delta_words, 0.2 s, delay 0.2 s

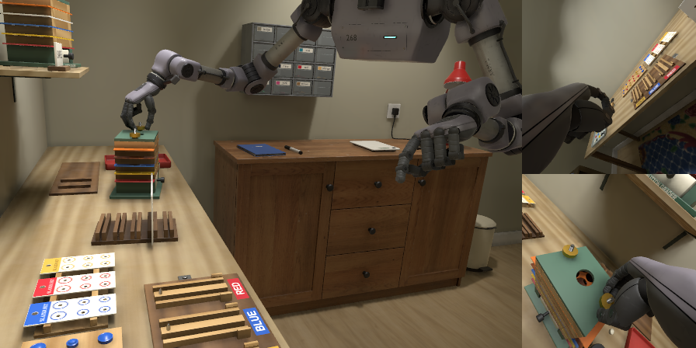R -370 206 1289, 1 100 0, -85 1 -53, 27, tips 16 25 124, 22 66 125, 5 68 125, -12 41 57, -27 39 52. L 287 177 642, -10 85 -51, 83 36 44, 0, tips 32 -78 94, 26 -110 121, 5 -40 64, -11 -38 59, -27 -36 54. Base. Camera 396, 1 26 97, 100 -5 0

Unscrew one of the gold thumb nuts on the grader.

R left 3 up 1 near 1 cw 52 tipleft 1 open 2t499499500i500503500m500501500r500499505l500499504 L right 0t500500500i500501500m500500501r500500500l500500500 B500500500
